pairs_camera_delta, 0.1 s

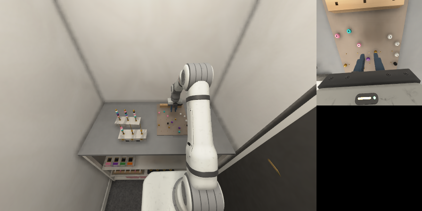R 131 41 913, 0 72 69, 100 -2 2, 25. Base. Camera 1617, 0 -72 -69

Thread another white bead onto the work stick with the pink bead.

position x=+47 y=-3 z=+28 rotation rx=+0.2 ry=+0.2 rz=-0.1 | base forward=+0 left=+0 turn_left=+0.0
